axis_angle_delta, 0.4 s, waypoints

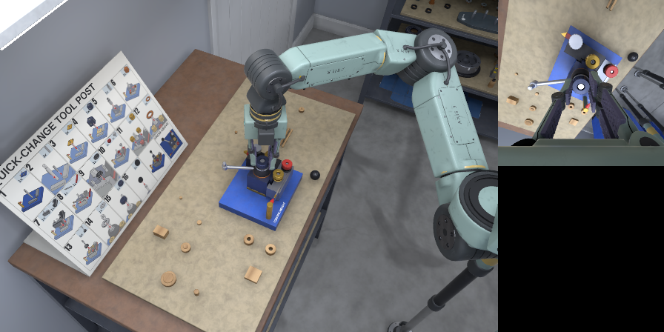R 672 15 142, 0 0 -100, -85 -52 0, 27. Base. Camera 421 551 906, 28 -53 -80, -87 -48 1

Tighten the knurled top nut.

position: 0.0 0.2 0.0; rotation: 0.01 0.01 -1.00 29.2; gripper: 1.8
base: 0.0 0.0 0.0
